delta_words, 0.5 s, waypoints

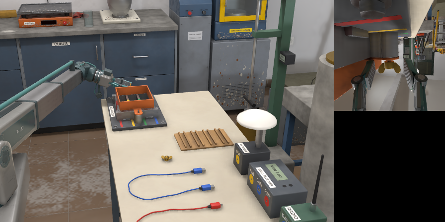R -181 728 1817, 95 32 -5, 5 1 100, 51. Base. Camera 804, 0 43 90, 100 0 0

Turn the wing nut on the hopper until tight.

R left 12 up 9 tipaway 2 tipleft 33 B500500500
